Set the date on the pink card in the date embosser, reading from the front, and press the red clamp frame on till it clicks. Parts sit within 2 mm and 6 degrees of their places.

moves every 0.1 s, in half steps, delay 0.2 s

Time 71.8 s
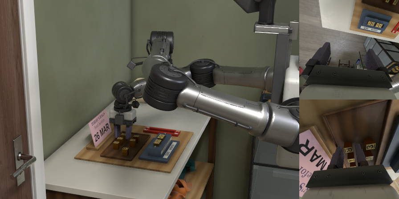C519 R476695704500600500595500470034e554634721 L511632643500600500527500596094e511597562

hold
hold
hold
hold
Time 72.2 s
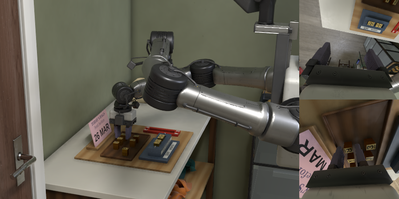C519 R476695704500600500595500470028e554634721 L511632643500600500527500596094e511597562

R500492500500500500490
R500482500500500500490
R498468499500500500490
R498460499500504500500
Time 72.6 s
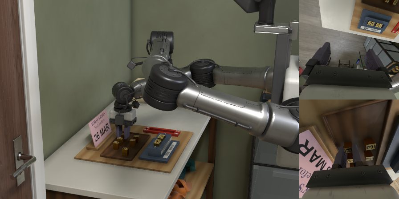C519 R476694704500600500595500470019e554633721 L511632643500600500527500596094e511597562

R502454501500522500500
R506454500500544500500
R516458498500560500500
R527464496500570500500
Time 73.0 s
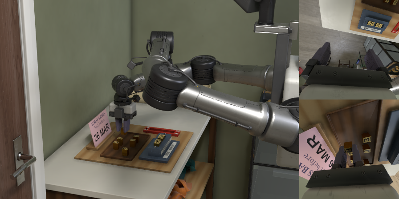C519 R476686704500600500593500463019e555629722 L511632643500600500527500596094e511597562

R537476493500580500500
R544490492500588500500
R549498491500596500500
R549500491498600499500e528486533
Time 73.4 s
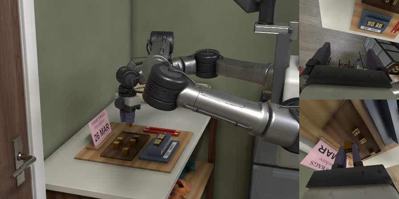C519 R481678703500600500562500421019e559624728 L511631643500600500527500596094e511597562

R549500491498604499500
R548498493501606498500
R549500491501606498500
R547500490498606499500
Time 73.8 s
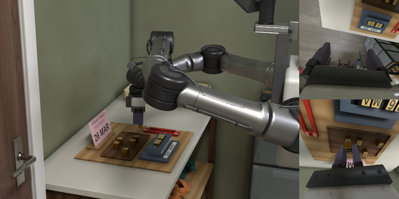C519 R493678701499600500482500402019e567621737 L511631643500600500527500596094e511597562

R549500491498604499500
R549500491500602500500
R547500490500596500500e526488521
R546500492500588500500
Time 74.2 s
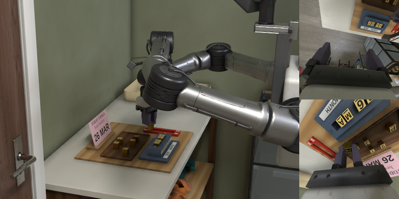C519 R504678699500600500417500444019e573621743 L511632643500600500527500596094e511597562

R542504493501580498500
R535510492499570497500
R523514496498556499500
R512516498500542500500
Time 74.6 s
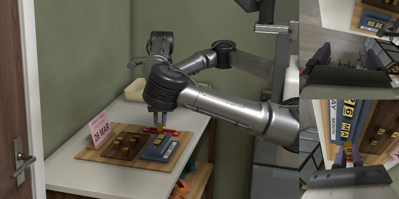C519 R514679697500600500400500505019e578620746 L511632643500600500527500596094e511597562

R504514500500522500500
R500508500500506500500
R500504500
R500502500
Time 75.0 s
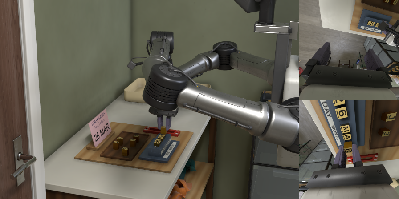C519 R516682696500600500405500530019e579621747 L511632643500600500527500596094e511597562

R500502500
hold
hold
R500500500
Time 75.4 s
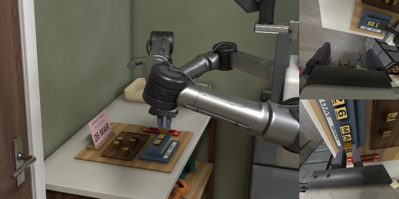C519 R516683696500600500405500530019e579622747 L511632643500600500527500596094e511597562

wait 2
R500504500
R498508499
R498510499
R500512500
R500516500
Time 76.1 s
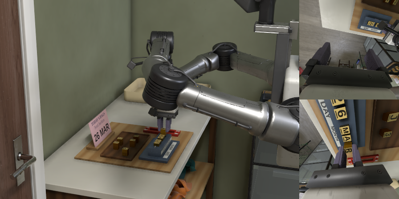C519 R516684696500600500405500530019e578623747 L511632643500600500527500596094e511597562

R500516500
R500514500
R500510500
hold
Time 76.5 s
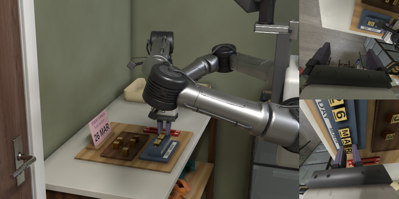C519 R516687696500600500405500530019e578624746 L511632643500600500527500596094e511597562

hold
hold
R500500500500500500515
hold
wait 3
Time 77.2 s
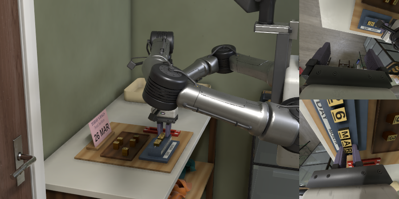C519 R516688696500600500405500530019e578625746 L511632643500600500527500596094e511597562

hold
hold
hold
R499490502500498500530
R499474502500496500500e502482501
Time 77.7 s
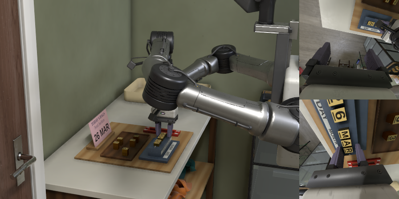C519 R516688696500600500405500530034e578625746 L511632643500600500527500596094e511597562

R499464519500482500500e510474506
R498466549500456500500
R497476578500434500500
R496490597500418500500
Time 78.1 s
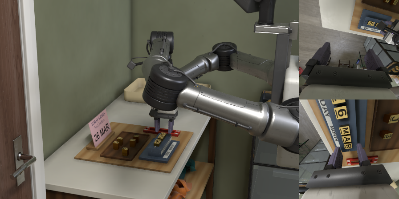C519 R516683699500600500402500519050e581621748 L511632643500600500527500596094e511598562

R497502602500408500500
R495510599500404500500
R497524585500404500500
R500546556502406501500e512516507
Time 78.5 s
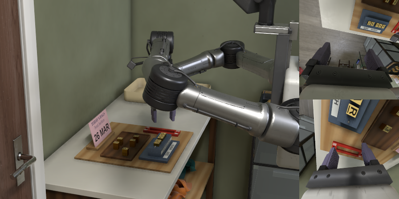C519 R515681720500600499410500457064e590622753 L511631643500600500527500596094e511598562

R500556528502414501500e501516503
R498550510500430500500
R499534502500452500500
R500518500502476501500
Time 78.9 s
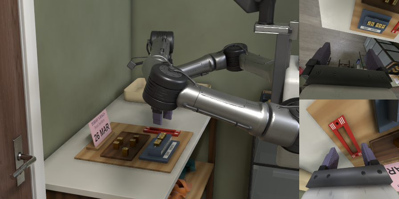C519 R515691731500600500455500410064e591626754 L511632643500600500527500596094e511597562

R501508498
hold
hold
hold
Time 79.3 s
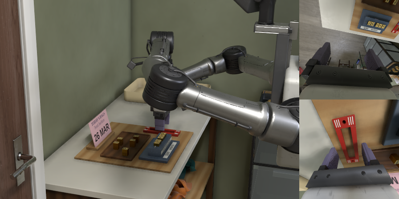C519 R515694731500600500471500404064e591627754 L511632643500600500527500596094e511597562

R498510499
R498520499
R499522497
R501520498497500501476
